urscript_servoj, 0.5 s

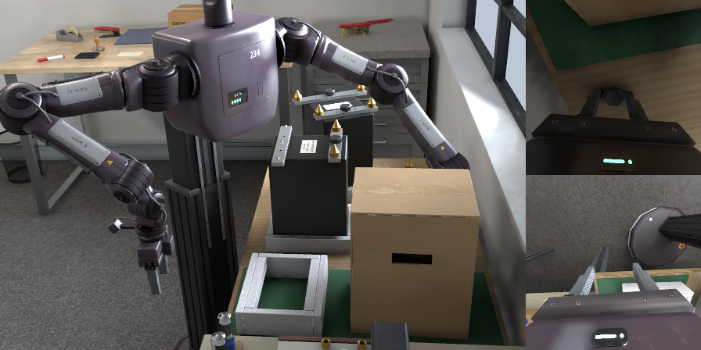R joints 79 114 -122 137 -55 -25 -115, 179 -368 890, 0 1 -100, -63 77 0, 70. L joints 64 31 -118 41 -45 13 42, 526 370 714, 0 0 -100, -93 -37 0, 46. Torso joints 811. Base. Camera 1282 -1053 1790, -65 61 -45, 71 70 -7
servoj([1.3825, 1.9810, -2.1220, 2.3866, -0.9666, -0.4412, -2.0144]) # right
rq_move(92) # right
servoj([1.1245, 0.5459, -2.0595, 0.7130, -0.7878, 0.2337, 0.7398]) # left
rq_move(148) # left
set_torso([0.811])
set_base([0.000, 0.000, 0.0000])

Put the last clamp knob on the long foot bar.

servoj([1.1246, 0.5457, -2.0589, 0.7116, -0.7879, 0.2327, 0.7388]) # left
rq_move(198) # left
